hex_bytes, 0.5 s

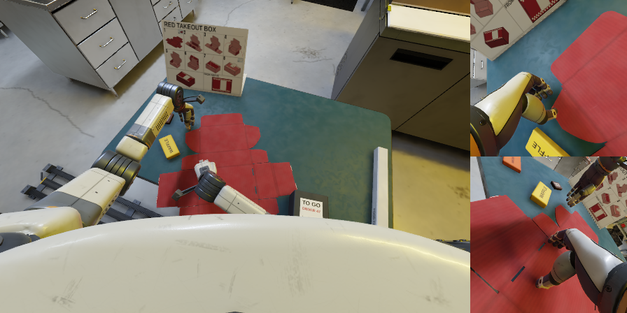R -125 691 261, 0 100 1, -36 -1 93, 88, tips 11 -6 124, 21 98 125, 4 97 124, -12 99 122, -28 99 105. L -210 667 519, -1 94 -35, -4 -35 -94, 31, tips 15 -24 124, 21 -70 125, 3 -70 125, -12 -71 122, -27 -72 109. Base. Head 0 62. Camera 1456, 0 88 47, 100 0 0

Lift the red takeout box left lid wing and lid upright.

8008008008008008001A98008008008008008008008008008008008008008008008127E28C07FF7F4803AE8800800800800800800800800800800800800800800800800800800800800
